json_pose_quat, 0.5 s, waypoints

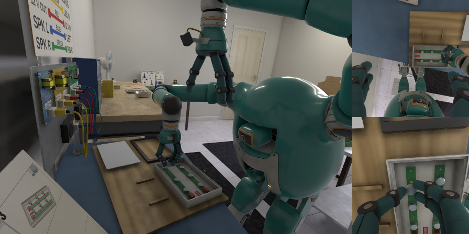R 416 -167 63, -1 0 -100, -100 -3 1, 11, tips 0 -15 146, 12 12 147, -12 13 147. L 437 44 381, 0 0 -100, 0 -100 0, 126, tips 0 75 145, 12 -74 147, -12 -74 147. Base. Camera 732 414 445, -48 -83 -28, -87 48 7
{"right": {"position": [0.416, -0.167, 0.063], "rotation": [0.003, 0.716, -0.698, -0.001], "gripper": 0.011, "thumb": [0.000, -0.015, 0.146], "index": [0.012, 0.012, 0.147], "middle": [-0.012, 0.013, 0.147]}, "left": {"position": [0.437, 0.044, 0.381], "rotation": [0.000, -1.000, 0.000, 0.000], "gripper": 0.126, "thumb": [0.000, 0.075, 0.145], "index": [0.012, -0.074, 0.147], "middle": [-0.012, -0.074, 0.147]}, "base": [0.000, 0.000, 0.000]}

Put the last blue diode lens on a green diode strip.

{"right": {"position": [0.415, -0.168, 0.036], "rotation": [0.004, 0.716, -0.698, -0.001], "gripper": 0.008, "thumb": [0.000, -0.013, 0.145], "index": [0.012, 0.011, 0.146], "middle": [-0.012, 0.012, 0.146]}}
